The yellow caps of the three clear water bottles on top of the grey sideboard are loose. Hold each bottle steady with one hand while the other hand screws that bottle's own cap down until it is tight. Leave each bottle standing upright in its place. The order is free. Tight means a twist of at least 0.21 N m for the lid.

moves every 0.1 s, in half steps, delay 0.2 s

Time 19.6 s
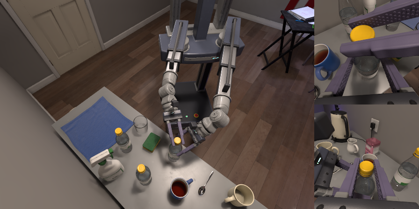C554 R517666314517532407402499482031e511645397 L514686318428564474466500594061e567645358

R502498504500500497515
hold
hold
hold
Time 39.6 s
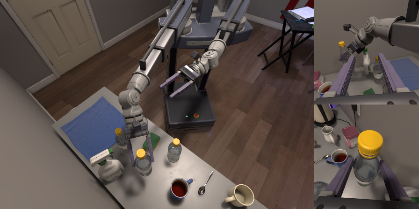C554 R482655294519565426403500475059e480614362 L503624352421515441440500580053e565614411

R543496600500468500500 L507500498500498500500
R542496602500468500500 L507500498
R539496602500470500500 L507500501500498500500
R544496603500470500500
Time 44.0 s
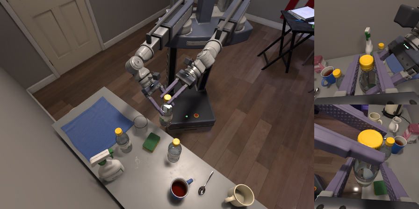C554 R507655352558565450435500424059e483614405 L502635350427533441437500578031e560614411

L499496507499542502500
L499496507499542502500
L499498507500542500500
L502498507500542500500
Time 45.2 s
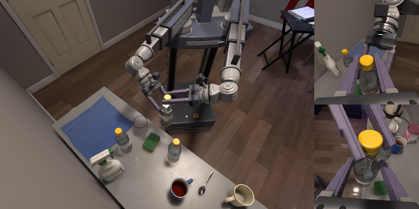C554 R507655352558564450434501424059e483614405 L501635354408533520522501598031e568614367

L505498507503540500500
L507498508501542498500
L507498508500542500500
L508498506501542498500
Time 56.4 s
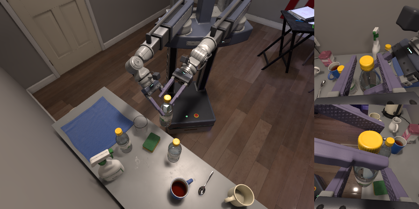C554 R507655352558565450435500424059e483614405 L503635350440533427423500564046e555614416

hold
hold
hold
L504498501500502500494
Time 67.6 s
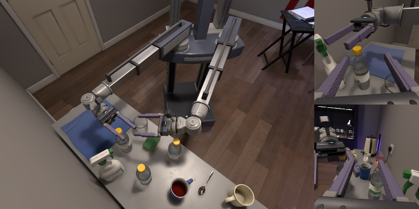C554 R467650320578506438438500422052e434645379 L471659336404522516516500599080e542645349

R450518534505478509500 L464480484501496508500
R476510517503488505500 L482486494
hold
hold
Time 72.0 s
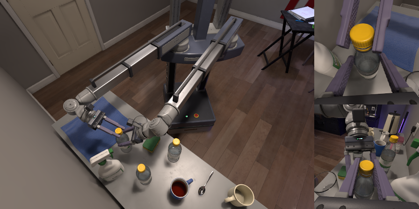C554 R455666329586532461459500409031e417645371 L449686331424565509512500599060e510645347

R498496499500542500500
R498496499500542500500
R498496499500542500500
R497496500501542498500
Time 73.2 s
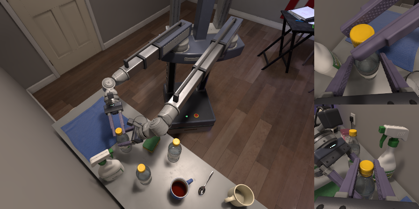C554 R452666327526532409404499472031e452645403 L449686331424565509512500599060e511645347

R496496505500542497500
R496498505500542500500
R496498505500542500500
R498498506500540500500
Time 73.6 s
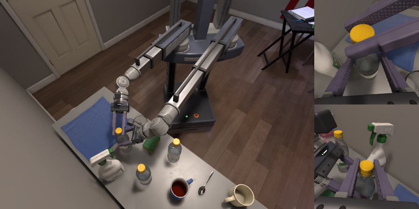C554 R450666326495533406400500505031e466645406 L449686331424565509512500599060e511645347

R498496506500538500500
R501496506498532499500
R502496504498520499500
R503496505
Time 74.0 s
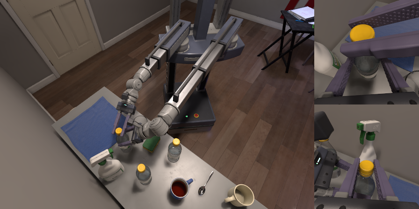C554 R449666327470533411405499532031e479645405 L449686331424565509512500599060e510645347

hold
hold
R505496504498500499515
hold
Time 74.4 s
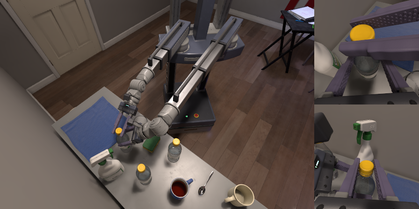C554 R449666327465533412407500537031e483645404 L449686331424565509512500599060e511645347

hold
hold
hold
hold
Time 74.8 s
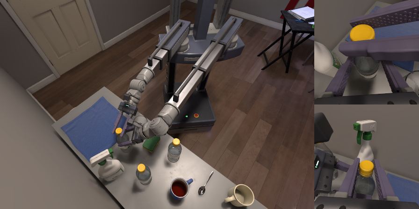C554 R449666327465533412407500537036e483645404 L449686331424565509511500599060e511645347

hold
hold
R503498500500494500500
R504498501500482500500
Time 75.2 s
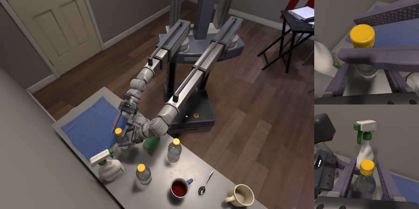C554 R449666327465533412407500537046e483645404 L449686331425565509511500599060e510645346

R506498499500470500500
R506498499499464502500
R508496499499460502500
R508496499499458502500
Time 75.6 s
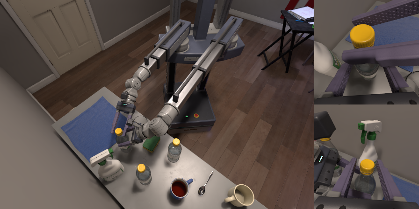C554 R450666327475533409404501527046e478645406 L449686331425565509511500599060e510645346

R508496499499456502500
R508496499500458500500
R509496502500458500500
R509496502500458500500
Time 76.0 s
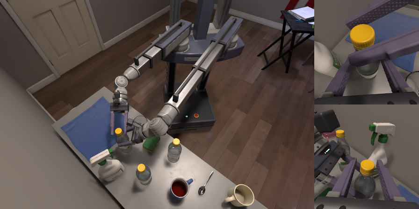C554 R451666327502533406400500498046e465645406 L449686331425565509511500599060e510645346

R508498503500458500500
R509498502500458500500
R508498503500458500500
R508498503500458500500
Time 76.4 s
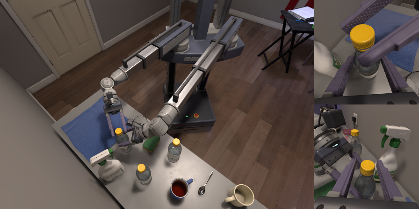C554 R452666327533533411406500465046e450645402 L449686331425565509511500599060e510645346

R505498504500458500500
R508496503500458500500
R508496503500458500500
R506498505500458500500
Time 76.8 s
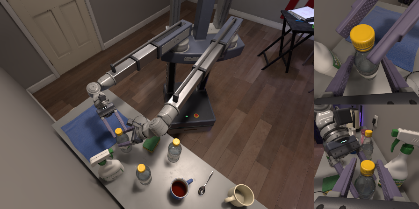C554 R453666328557533425421500439046e437645394 L449686331425565509511500599060e510645346

R503498505500458500500
R505498507501458498500
R506498505501458498500
R506498505500458500500
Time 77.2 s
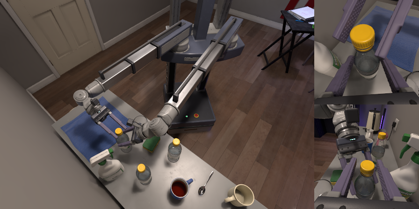C554 R454666329575532442439499421046e425645383 L449686331425565509511500599060e510645346

R503496505500460500500
R502496504500474500500
hold
hold
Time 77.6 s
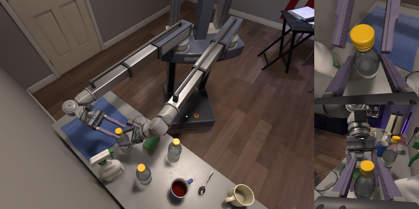C554 R455666330589532469467500406046e417645369 L449686331424565509511500599060e510645346

R503496500500500500482
hold
hold
hold
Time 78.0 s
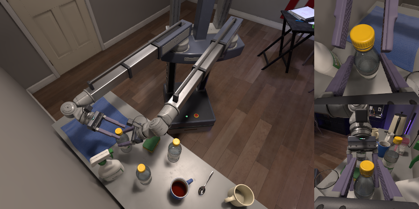C554 R455666330590532471469500405046e416645367 L449686331424565509511500599060e510645346

hold
hold
R502498501500504500495
R502498501500518500500
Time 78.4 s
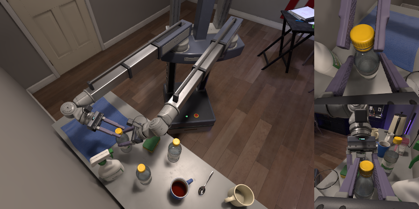C554 R455666330590532471469500405031e416645367 L449686331424565509511500599060e510645347

R501498498500532500500
R500498497500540500500
R498498496500542500500
R500498497500542500500
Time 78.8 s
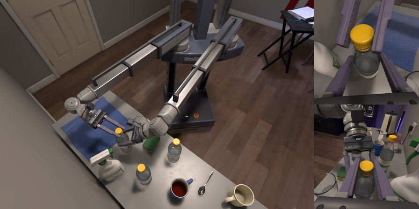C554 R455666329584532457455500411030e418645373 L449686331424565509512500599060e510645347

R500498497500540500500
R498498499500542500500
R497498498500542500500
R498496499500542500500
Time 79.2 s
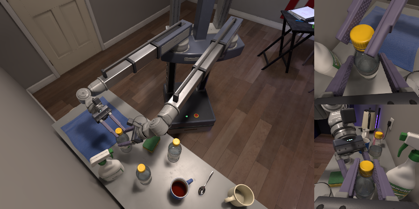C554 R454666328569532435431500428030e427645386 L449686331424565509512500599060e510645347

R498496499500542500500
R497496500500542500500
R497496500500542500500
R496496502501542498500
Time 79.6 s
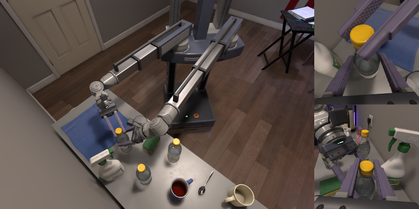C554 R453666327546532417413500451030e440645396 L449686331424565509512500599060e510645347

R498496503501542498500
R498496503500542500500
R498496503500542500500
R498496503500542500500
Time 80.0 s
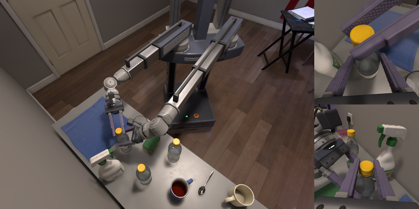C554 R451666327520533407402500479030e454645403 L449686331424565509512500599060e510645347

R496498505500542500500
R496498505501542498500
R496498505501542498500
R498498506500538500500
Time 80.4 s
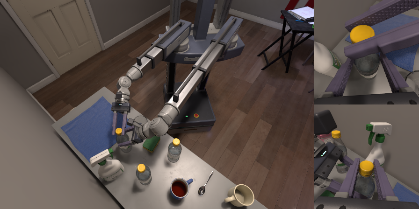C554 R450666326491533406400500509030e468645406 L449686331424565509512500599060e510645347

R499498504500534500500
R501496506500526500500
hold
hold
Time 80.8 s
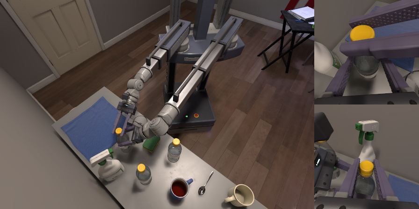C554 R449666327467533411406500535030e481645405 L449686331424565509512500599060e510645347

hold
R505496504500502500516
hold
hold
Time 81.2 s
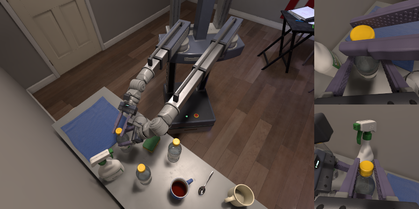C554 R449666327465533412407500537030e483645404 L449686331424565509512500599060e510645347

hold
hold
hold
R503498500500496500500
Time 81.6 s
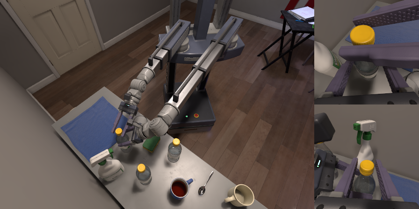C554 R449666327464533413408500538045e484645404 L449686331425565509511500599060e510645347

R503498500500486500500
R503498500500474500500
R506498499500466500500
R508496499500462500500
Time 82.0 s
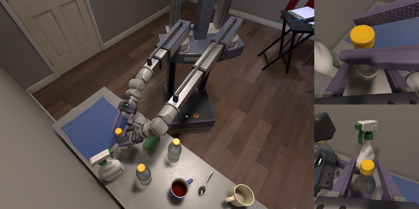C554 R449666327470533411405500532046e482645405 L449686331425565509511500599060e510645346

R510496497499460502500
R508496499499458502500
R508496499498456499500
R509496502498458499500
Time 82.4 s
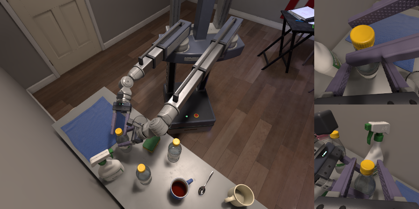C554 R451666327495533406400500506046e470645406 L449686331425565509511500599060e510645346

R509496502500458500500
R509498502500458500500
R507498501500458500500
R506498502500458500500
